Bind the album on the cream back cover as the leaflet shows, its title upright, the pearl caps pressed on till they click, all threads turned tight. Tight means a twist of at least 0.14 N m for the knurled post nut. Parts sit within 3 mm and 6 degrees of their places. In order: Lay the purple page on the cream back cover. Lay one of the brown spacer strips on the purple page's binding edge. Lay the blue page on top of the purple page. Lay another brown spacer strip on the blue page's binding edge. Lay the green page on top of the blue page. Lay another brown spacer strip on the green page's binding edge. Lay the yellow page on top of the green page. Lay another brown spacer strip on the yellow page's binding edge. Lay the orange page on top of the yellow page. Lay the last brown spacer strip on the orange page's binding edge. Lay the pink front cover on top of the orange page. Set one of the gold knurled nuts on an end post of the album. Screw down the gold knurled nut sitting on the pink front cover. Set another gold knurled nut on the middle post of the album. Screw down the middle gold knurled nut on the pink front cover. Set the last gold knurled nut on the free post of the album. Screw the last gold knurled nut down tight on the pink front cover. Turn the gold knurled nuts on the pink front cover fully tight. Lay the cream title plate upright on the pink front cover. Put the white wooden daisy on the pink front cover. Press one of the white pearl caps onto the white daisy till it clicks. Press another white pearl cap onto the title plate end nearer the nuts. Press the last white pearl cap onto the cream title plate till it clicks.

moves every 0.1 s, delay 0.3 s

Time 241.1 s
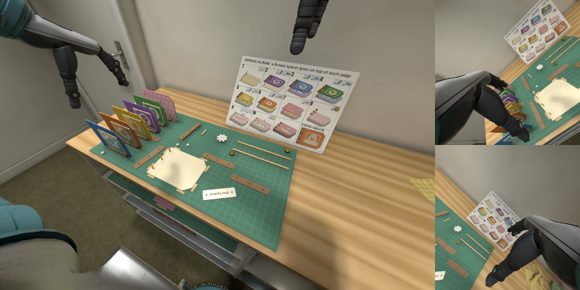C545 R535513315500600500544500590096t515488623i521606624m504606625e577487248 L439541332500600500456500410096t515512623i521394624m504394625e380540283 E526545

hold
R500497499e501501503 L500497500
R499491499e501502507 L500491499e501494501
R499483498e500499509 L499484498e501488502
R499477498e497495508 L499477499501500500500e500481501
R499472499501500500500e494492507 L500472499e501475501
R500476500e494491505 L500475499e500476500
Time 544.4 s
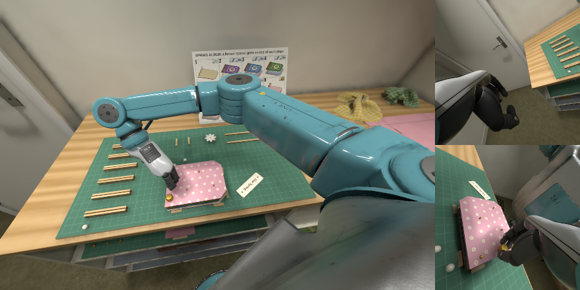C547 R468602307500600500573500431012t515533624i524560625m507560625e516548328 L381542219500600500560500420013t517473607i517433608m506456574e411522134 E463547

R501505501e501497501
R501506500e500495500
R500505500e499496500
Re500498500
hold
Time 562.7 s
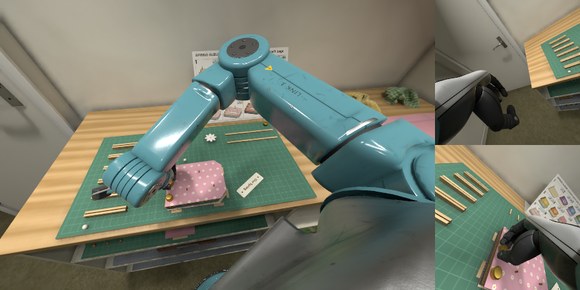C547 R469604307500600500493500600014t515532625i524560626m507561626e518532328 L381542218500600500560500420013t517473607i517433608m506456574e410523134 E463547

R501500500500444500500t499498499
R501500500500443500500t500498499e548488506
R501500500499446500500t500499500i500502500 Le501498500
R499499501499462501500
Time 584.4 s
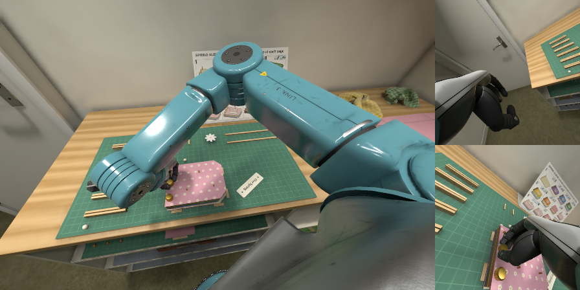C547 R469605307500600500519500598011t515533624i524559625m506560625e515535327 L381542219500600500560500420013t517473607i517433608m506456574e411522134 E463547

R500499500500446500500t499499500i500501500m500502500
R501499500500444500500t500498500i500502500m500502500e548485516
R501500500500444500500i500503500m500503500
R500500500500445500500e552490511
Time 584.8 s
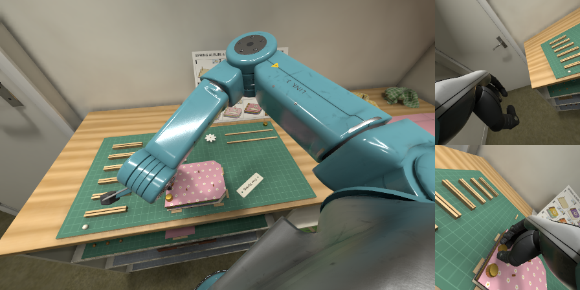C547 R469605307500600500473500596015t515531625i524560626m506561625e521532330 L381542219500600500560500420013t517473607i517433608m506456574e411522134 E463547

R501500500500445500500i500502500
R501500500499447500500e533481500
R500500501499462501500
R499499501499480501500
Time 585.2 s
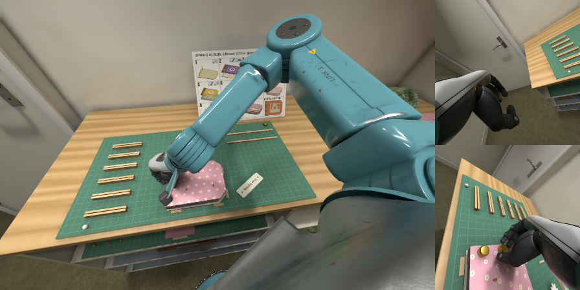C547 R469604307501600501411501545020t515529625i524563626m506564625e542526336 L381542219500600500560500420013t517473607i517433608m506456574e411522134 E463547

R499500500499488500500
R500500500499489500500i499501500
R500500501500490500500
R500500500500490500500
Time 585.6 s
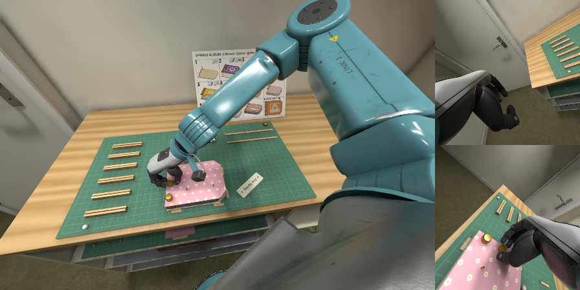C547 R469604307500600500400500499020t515529625i524564626m506564625e550520335 L381542219500600500560500420013t517473607i517433608m506456574e411522134 E463547

R500500499499489500500e485479490
R500500499499489500500
R500500502501490500500e485480489
R499500502501489500500e497498499
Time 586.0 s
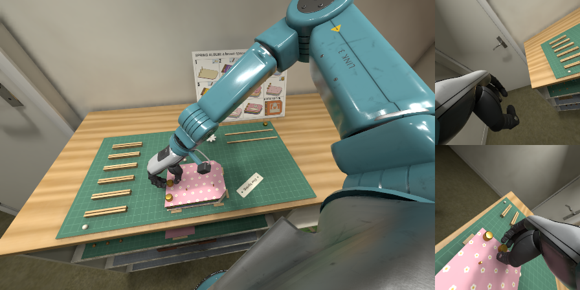C547 R469604306500600500402500483021t515529625i523565626m506564625e548515334 L381542219500600500560500420013t517473607i517433608m506456574e411522134 E463547

R499500501500485500500
R500500499500480500500
R501501500500477500500e520553517
R500500500500476500500e511546511
